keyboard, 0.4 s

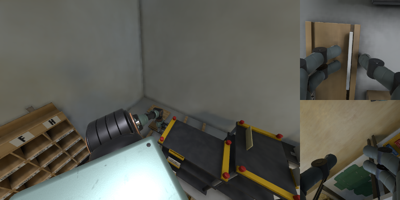R 287 744 -285, 15 98 -9, -22 12 97, 36, tips 0 -27 145, 12 26 147, -12 26 147. L 110 844 561, 21 98 -7, -55 5 -83, 24, tips 0 21 145, 12 -20 147, -12 -20 147. Base. Head 65 40. Camera 1694, 0 64 76, 100 0 0

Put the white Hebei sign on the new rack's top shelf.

L> f1 x10 thumb 0 -5 0 index 0 6 0 middle 0 5 0
